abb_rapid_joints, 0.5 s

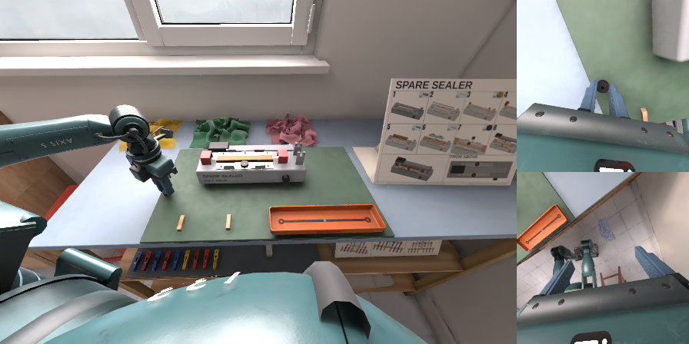R joints 143 70 -107 109 -61 115 -137, 337 -341 305, 0 1 -100, 0 -100 -1, 110. L joints 90 86 -98 121 -95 83 25, 348 382 32, 1 1 -100, -18 -98 -1, 21. Torso joints 248. Base. Head 18 45. Camera 107 25 438, 67 22 -71, 31 -95 0
T_ROB_R: MoveAbsJ [142.9,69.9,-106.9,109.5,-60.8,114.6,-136.6], vmax, fine, tool0;
T_ROB_R: g_MoveTo 110.0;
T_ROB_L: MoveAbsJ [89.9,85.6,-98.4,120.8,-94.9,82.6,25.2], vmax, fine, tool0;
T_ROB_L: g_MoveTo 21.2;
Set_torso [247.8];
Set_base [0.0,0.0,0.0];
Set_head [17.9,44.9];

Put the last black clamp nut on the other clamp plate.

T_ROB_L: MoveAbsJ [101.1,79.9,-98.3,118.7,-87.1,91.2,48.1], vmax, fine, tool0;
T_ROB_L: g_MoveTo 0.0;
Set_base [-0.1,0.1,0.0];
